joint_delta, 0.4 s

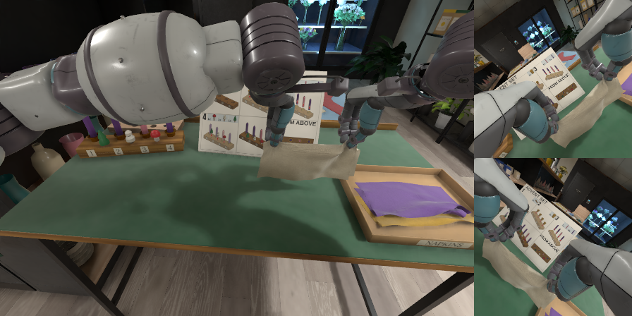R joints 130 66 -81 125 66 -73 52, 706 -235 185, 9 0 -100, 98 17 9, 0, tips 22 50 152, 30 68 154, 7 64 152. L joints 127 29 -78 118 56 -92 75, 700 -56 183, 8 1 -100, -98 17 -8, 0, tips 22 -53 151, 31 -68 153, 6 -66 152. Torso joints 288. Base. Head 4 37. Camera 263 6 451, 80 6 -60, 7 -100 0

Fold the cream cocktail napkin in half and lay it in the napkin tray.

R512564484467528557412500t502522491i500485494m499498499 L514415482439474498525500t502482492i499513495m500501499 T497 B500500500 E500500
